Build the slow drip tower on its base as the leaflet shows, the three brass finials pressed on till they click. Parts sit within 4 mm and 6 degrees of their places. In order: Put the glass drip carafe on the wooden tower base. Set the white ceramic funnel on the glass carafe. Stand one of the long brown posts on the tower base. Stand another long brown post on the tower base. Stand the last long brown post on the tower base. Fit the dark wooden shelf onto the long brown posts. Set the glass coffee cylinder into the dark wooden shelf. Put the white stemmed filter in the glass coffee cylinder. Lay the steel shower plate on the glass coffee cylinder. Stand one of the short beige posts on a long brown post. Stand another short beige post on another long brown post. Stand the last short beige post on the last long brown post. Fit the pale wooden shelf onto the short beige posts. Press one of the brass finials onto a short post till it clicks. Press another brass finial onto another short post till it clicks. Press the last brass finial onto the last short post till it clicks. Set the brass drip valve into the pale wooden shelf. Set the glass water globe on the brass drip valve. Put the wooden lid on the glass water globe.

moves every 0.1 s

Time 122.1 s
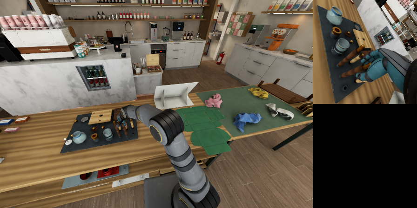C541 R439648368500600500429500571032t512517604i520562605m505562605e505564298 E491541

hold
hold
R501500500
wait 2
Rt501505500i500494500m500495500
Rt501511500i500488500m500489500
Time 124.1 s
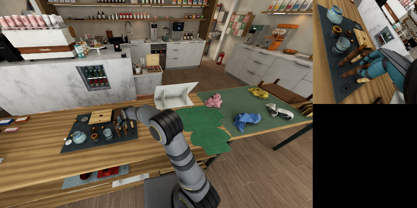C541 R439650368500600500429500571011t513528604i520551605m505552605e505565299 E491541

hold
R501491500
R502482501
R507470505500502500500
R514464510500503500500
R525460517499505500500
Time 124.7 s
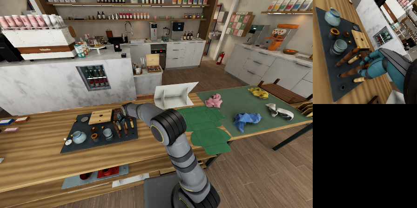C541 R441642369500600500430500572011t513528604i520551605m505552605e507562297 E491541

R536459524499507500500t500508498i499495499m500495498
R544461530500508500500t500510497m500494498
R548463533500509500500t501511496i499494498
R551466534500509500500
R552469535500509500500
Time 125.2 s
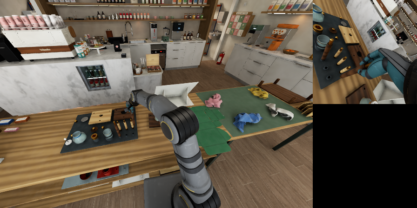C541 R458626380500600500439500579011t513528604i520551605m505552605e514559296 E491541

R553472535500510500500
R553475536500510500500
R554478536500510500500
R555480537500510500500
R556483538500510500500
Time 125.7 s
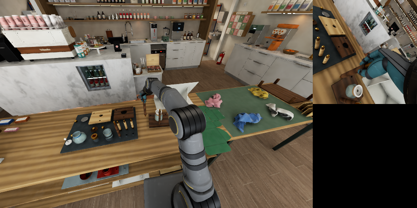C541 R480616394500600500451500587011t513528604i520551605m505552605e520559299 E491541

R556487538500510500500
R557493538500510500500
R557500538500510500500
R556508538500510500500
R554517536500510500500
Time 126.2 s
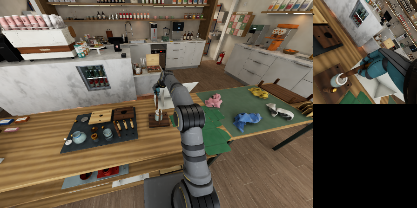C541 R503614409500600499463501593011t513528604i520551605m505552605e525566309 E491541

R549529533501510500500
R543540529501510500500
R534549523501509500500
R525554516500508500500
R516551510500507500500
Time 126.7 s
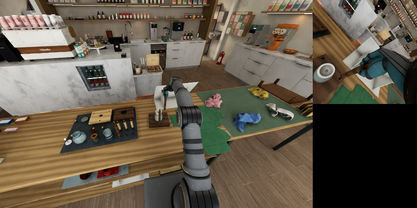C541 R520630420499600499476501597011t513528604i520551605m505552605e530577318 E491541

R509545505500506500500
R504533502
R502523501
R500512500501501500500
R500506500
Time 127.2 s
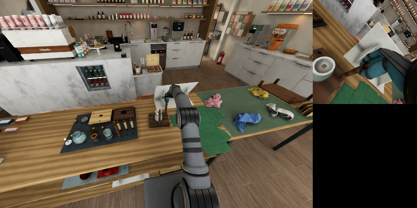C541 R523644422499600499482501598011t513528604i520551605m505552605e530581320 E491541

hold
hold
hold
hold
R500499499
hold
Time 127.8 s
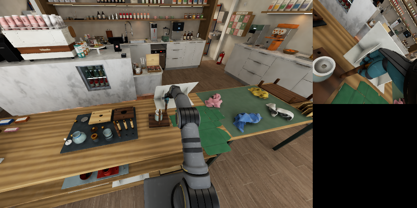C541 R523645422499600500482500598011t513528604i520551605m505552605e530581320 E491541

Rt500511497i500495499m500494497
hold
hold
hold
hold
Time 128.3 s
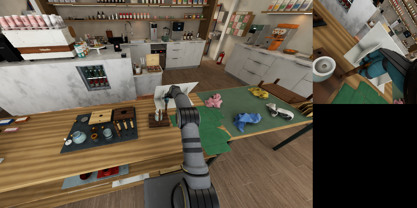C541 R523645422499600500482500598011t513528604i521551605m506552605e530581320 E491541

hold
hold
hold
R500500501
R499500503
R498501503
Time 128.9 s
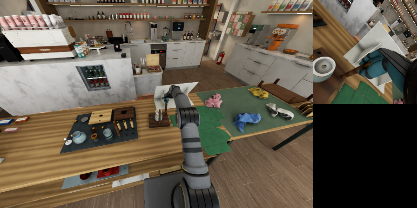C541 R522645422499600500482500598011t513528604i521551605m506552605e530581320 E491541

R498502503
R499504502
R500505501
R501506500
R501506498501500500500
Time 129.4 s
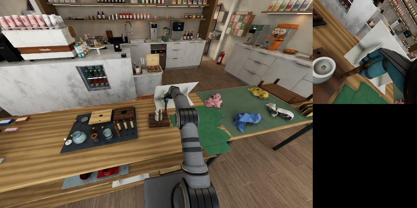C541 R522647423499600500482500598011t513528604i521551605m506552605e530583321 E491541

R501506498
R501506497502500500500
R501506498
R502506498
R501504498501500501500
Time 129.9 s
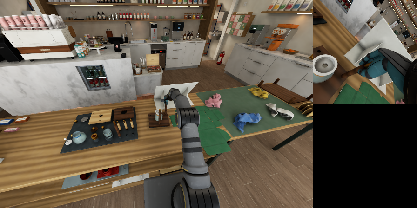C541 R522650422499600502482498598011t513528604i521550605m506552605e530582321 E491541

hold
hold
R501500500
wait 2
Rt501508497i499497499m499495498
Rt500503499i500499499m500498499
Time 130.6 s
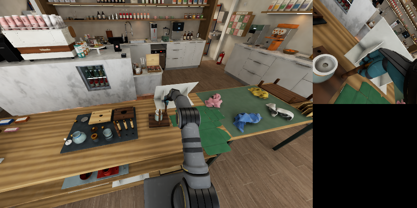C541 R522650422499600502482497598011t513528604i521551605m505552605e531581320 E491541

Rt500499500i500501500m500501500
Rt500499500i500501500
Rt500498500i500502500m500502500
Rt500498500i500503500m500503500
Rt500494500i500507500m500506500
Rt500494500i500507500m500506500
